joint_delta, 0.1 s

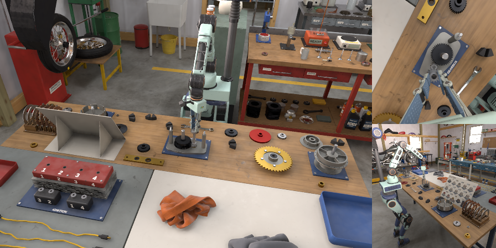R joints 0 25 -1 105 0 50 42, 501 -7 162, 0 0 -100, -69 -73 0, 24. Torso joints 376. Base. Camera 1812 138 1111, -81 -12 -58, -17 99 3

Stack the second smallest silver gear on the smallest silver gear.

R500503500502500494500477 B500500500
